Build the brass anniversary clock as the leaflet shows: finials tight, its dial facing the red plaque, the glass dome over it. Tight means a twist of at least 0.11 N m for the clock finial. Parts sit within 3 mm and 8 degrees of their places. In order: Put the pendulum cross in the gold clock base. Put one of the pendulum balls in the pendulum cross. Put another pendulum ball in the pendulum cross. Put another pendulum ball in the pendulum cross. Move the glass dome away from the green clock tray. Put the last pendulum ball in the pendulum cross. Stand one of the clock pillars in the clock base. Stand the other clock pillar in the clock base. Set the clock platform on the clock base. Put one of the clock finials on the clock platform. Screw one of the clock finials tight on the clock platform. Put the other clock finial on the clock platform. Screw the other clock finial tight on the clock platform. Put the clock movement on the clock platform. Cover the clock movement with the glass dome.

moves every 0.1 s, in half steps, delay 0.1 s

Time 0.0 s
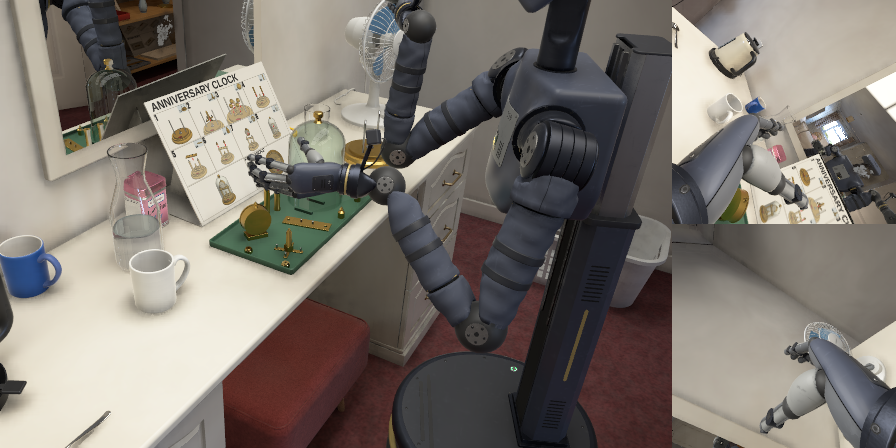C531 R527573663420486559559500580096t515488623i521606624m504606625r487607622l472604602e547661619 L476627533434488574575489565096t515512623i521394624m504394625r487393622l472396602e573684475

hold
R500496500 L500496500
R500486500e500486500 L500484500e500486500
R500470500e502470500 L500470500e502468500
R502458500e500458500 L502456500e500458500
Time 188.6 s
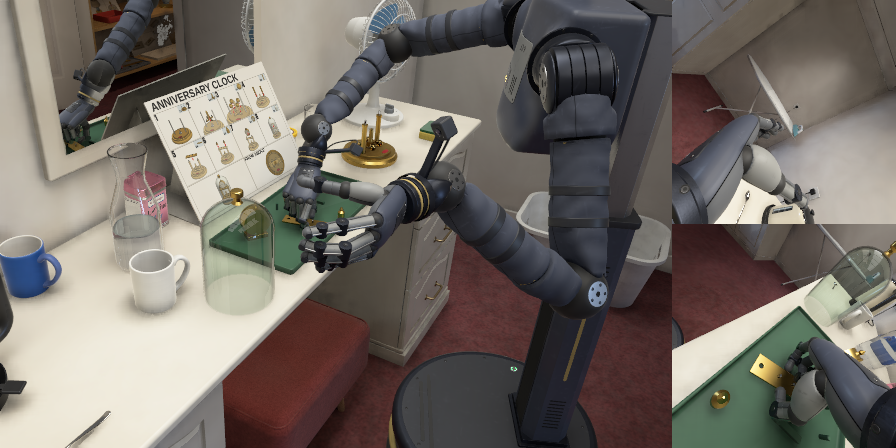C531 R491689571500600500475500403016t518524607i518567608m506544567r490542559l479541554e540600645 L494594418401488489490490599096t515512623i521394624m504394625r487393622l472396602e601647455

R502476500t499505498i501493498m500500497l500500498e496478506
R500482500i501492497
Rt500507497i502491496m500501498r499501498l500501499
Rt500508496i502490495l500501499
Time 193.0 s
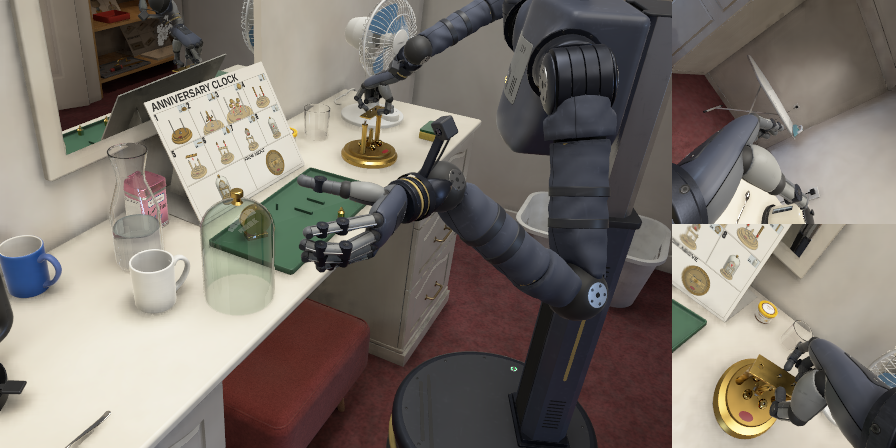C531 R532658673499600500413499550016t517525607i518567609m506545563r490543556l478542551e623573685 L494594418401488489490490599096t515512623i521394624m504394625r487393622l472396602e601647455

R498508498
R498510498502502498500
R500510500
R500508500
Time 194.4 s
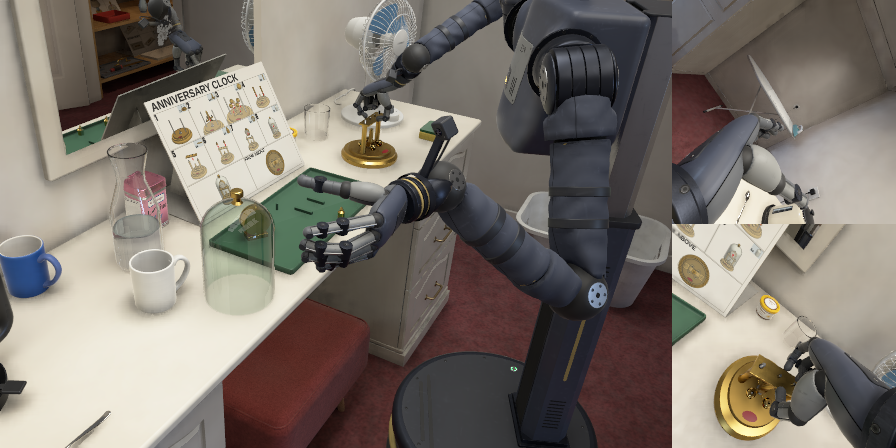C531 R532663673500600502414499551017t517524607i518567609m506545563r490543556l478542551e618574686 L494594418401488489490490599096t515512623i521394624m504394625r487393622l472396602e601647455

Rt500503499i500496499
Rt500499500i500501500
Rt500498500i500502500
Rt500496501i500504500
Rt500495500i500505500
Rt499497499i499506499m500499505r500498503l501498502
Ri499504499m500500506r500499503l500499503
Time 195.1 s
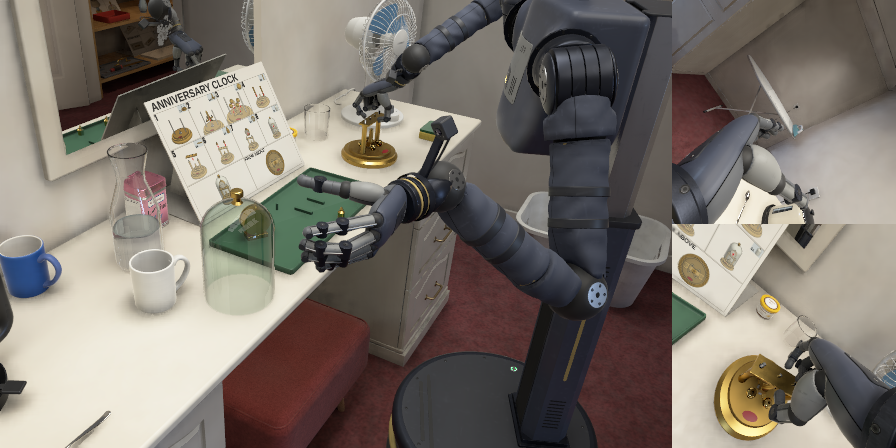C531 R532663673500600502414499551024t517520607i518572608m506545564r490543556l478541552e618574686 L494594418401488489490490599096t515512623i521394624m504394625r487393622l472396602e601647455

Rm500500506r500498506l501498506
R500500500m500500506r500499503
R500498498m500499505r500500502l500500503
R499488490m500499504r500500502l500500502
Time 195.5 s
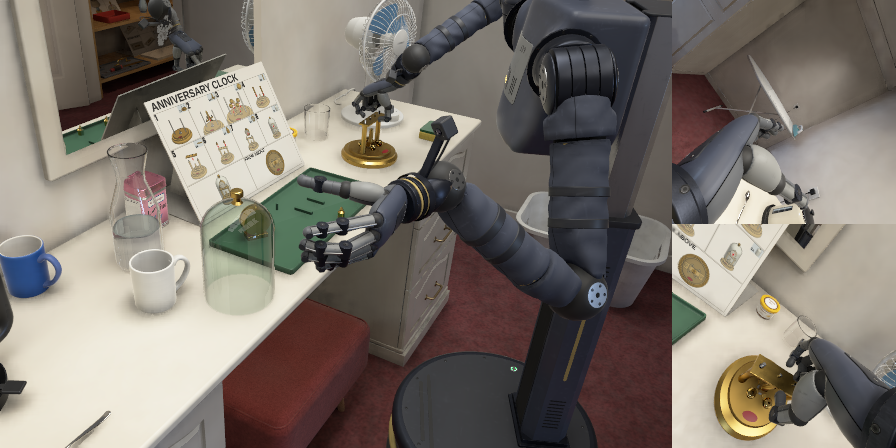C531 R532663673500600502414499551024t516520606i517574608m506544572r490541562l479539557e618574686 L494594418401488489490490599096t515512623i521394624m504394625r487393622l472396602e601647455

R498474480l500500502
R497468466500494500500r500500502
R496468455500488500500r500500502
R494478447500480500500r500500502
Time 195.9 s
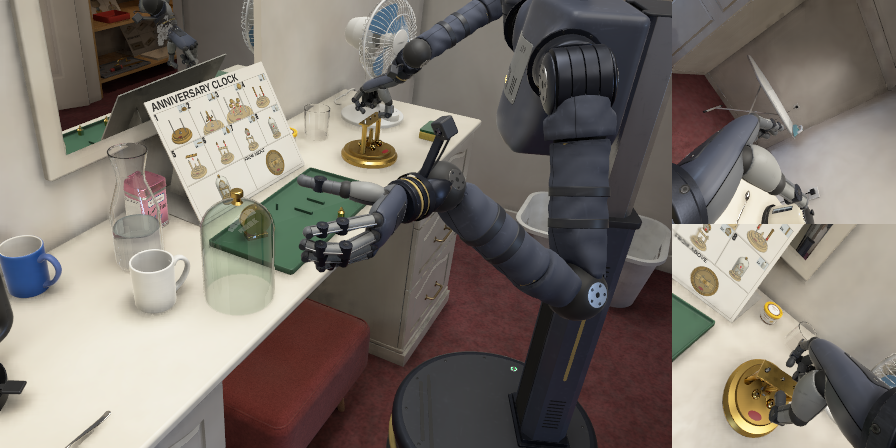C531 R531657666500600502412499547024t516520606i517574608m506544574r490541564l478539559e619574686 L494594418401488489490490599096t515512623i521394624m504394625r487393622l472396602e601647455

R491488443498472500500
R491496445498470500500r500499501
R492500449500474500500r500499501
R494506451500478500500
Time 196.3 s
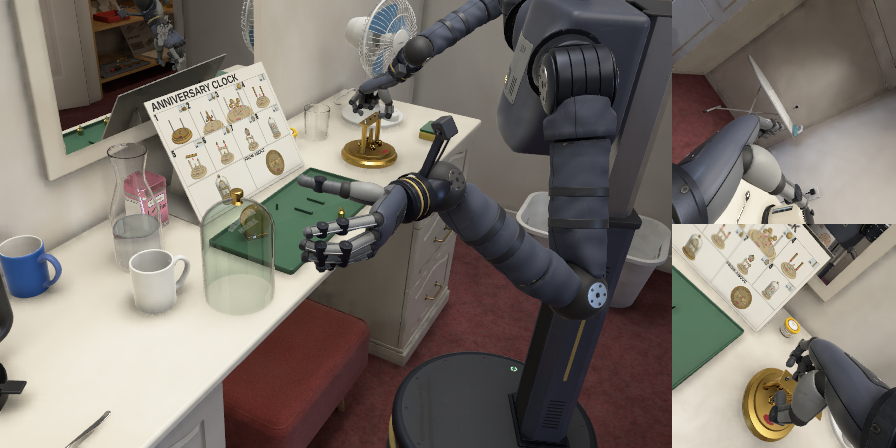C531 R529655653500600501404499527024t516520606i517574608m506544574r490540566l478539559e616575686 L494594418401488489490490599096t515512623i521394624m504394625r487393622l472396602e601647455

R496508455500482500500
R496506474
R499502492
hold
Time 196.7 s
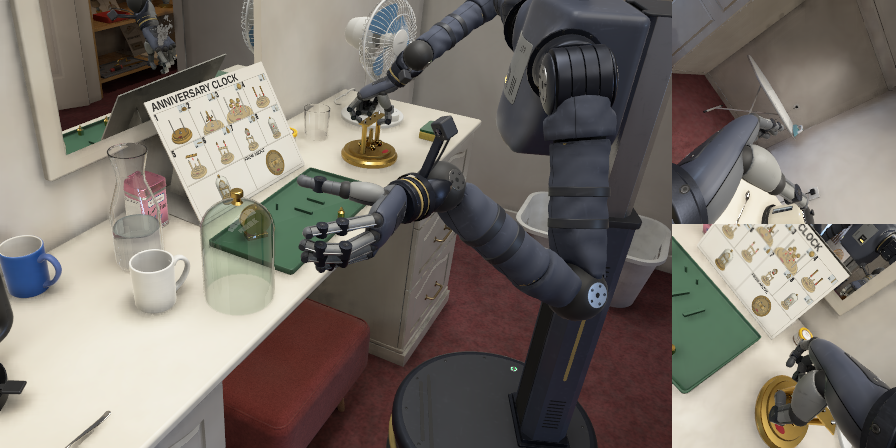C531 R529657648499600501402499521024t516520606i517574608m506544574r490540566l478539559e613576687 L494594418401488489490490599096t515512623i521394624m504394625r487393622l472396602e601647455

hold
Rt500500501i500501502m500500501
Rt501495508i500507510m500501512
Rt501485516i501519517m499513534
Rt499475515i504526513m499544547
Rt498475509i506522506m500558538
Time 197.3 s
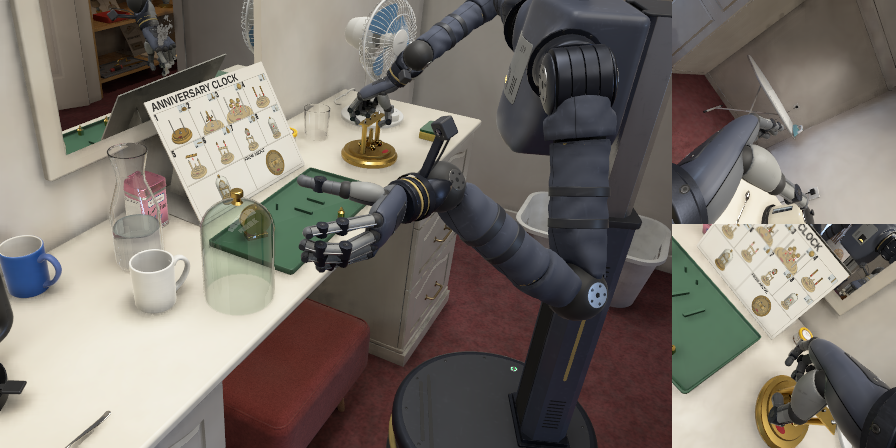C531 R529657648499600501402499521054t517506622i517594624m505556608r490540566l478539559e613576687 L494594418401488489490490599096t515512623i521394624m504394625r487393622l472396602e601647455

Rt501482502i504510501m501549517
Rt499492499i504503500m501525502
R500500498t499497499i502501500m501509499
hold
